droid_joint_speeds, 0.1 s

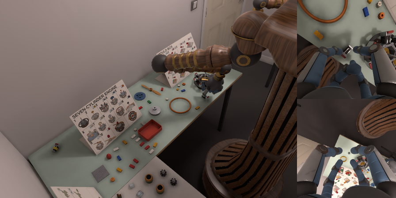R joints 76 79 -89 143 84 -100 -18, 435 -301 1116, 0 0 -100, 10 100 0, 43, tips 0 -32 179, 32 0 179, 0 31 179, -32 0 179. L joints 34 72 -132 136 31 -88 -53, 399 88 868, 31 6 -95, 93 17 32, 0, tips 0 42 179, 30 0 179, 0 26 113, -30 0 179. Torso joints 443. Base. Camera -408 981 1965, 64 -32 -70, -52 -85 -9

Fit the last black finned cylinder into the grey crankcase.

[0.00, 0.00, 0.00, 0.00, 0.00, 0.00, 0.00, 0.78, 0.000, 0.000, 0.000, 0.000, 0.000, 0.000, 0.000, 0.000, 0.000, 0.000, 0.000, 0.000, 0.05, -0.12, -0.11, -0.14, -0.15, 0.09, -0.15, 1.00, 0.000, 0.000, 0.000, 0.000, 0.000, 0.000, 0.000, 0.000, 0.000, 0.000, 0.000, 0.000, 0.001, 0.000, 0.000, 0.00]
